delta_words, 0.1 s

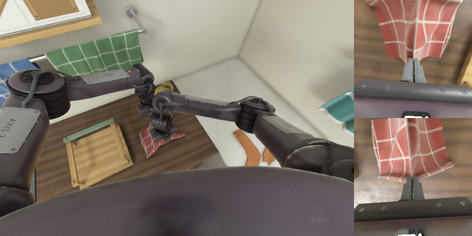R -63 667 267, -3 100 6, 88 0 48, 2. L -127 668 381, 3 100 -7, -88 0 -48, 2. Base. Head -8 60. Camera 1556, 0 87 49, 100 0 0

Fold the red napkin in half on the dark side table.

R right 1 up 22 tipaway 0 open 1 L up 22 near 1 tipaway 0 open 1 B500500500
